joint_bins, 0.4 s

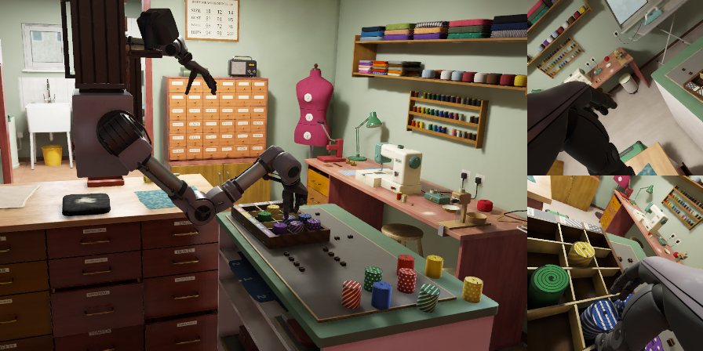R joints 38 -7 88 21 -99 -37, 617 -137 998, -1 2 -100, 66 75 1, 58, tips 15 10 124, 24 83 125, 5 83 125, -11 40 65, -27 38 59. L joints 18 138 119 125 -51 25, 416 414 1378, 0 0 -100, -100 0 0, 96, tips 15 12 123, 26 -105 124, 5 -106 125, -16 -106 122, -40 -102 103. Torso joints 803. Base. Camera -53 -1673 1545, 34 91 -24, 94 -34 3

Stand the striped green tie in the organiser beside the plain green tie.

130 173 120 195 161 138 155 128 128 128 128 128 128 128 128 128 128 128 129 128 128 128 128 128 128 128 128 128 255 128 128 128 128 128 128 128 128 128 128 128 128 128 128 128 128 128 128 128
